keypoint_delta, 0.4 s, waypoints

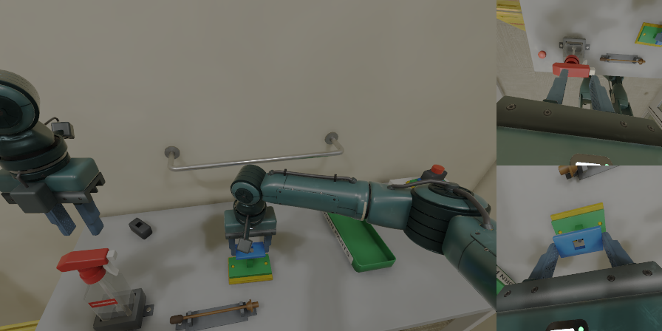R 4 509 345, 0 100 1, -99 1 -11, 71. L -272 309 249, 1 100 -2, 100 -1 1, 36. Base. Head 0 37. Camera 1405, 0 60 80, 100 0 0

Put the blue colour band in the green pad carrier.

R500516500489500500509500503 L500500500 B500500500 E501500
